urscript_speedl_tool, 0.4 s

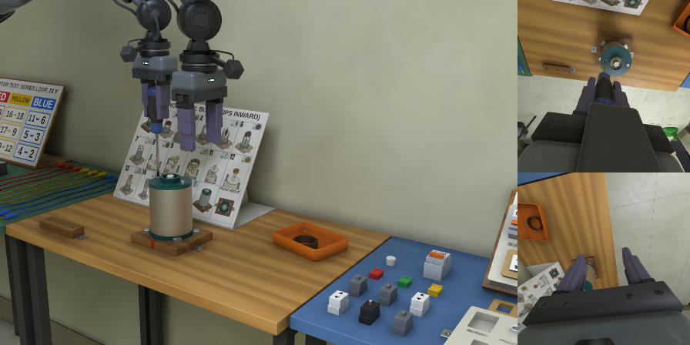R -100 226 1027, 1 100 0, -56 1 -83, 62. L -221 220 1273, 0 100 1, 79 0 -61, 30. Base. Camera 514, 0 27 96, 100 -1 0

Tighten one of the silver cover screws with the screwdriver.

speedl(in_tool([0.000, 0.000, 0.000, 0.00, 0.00, 0.00]), a=5) # right
rq_move(87) # right
speedl(in_tool([0.000, 0.000, -0.010, 0.00, 0.00, -0.23]), a=5) # left
rq_move(254) # left
set_base([0.000, 0.000, 0.000])
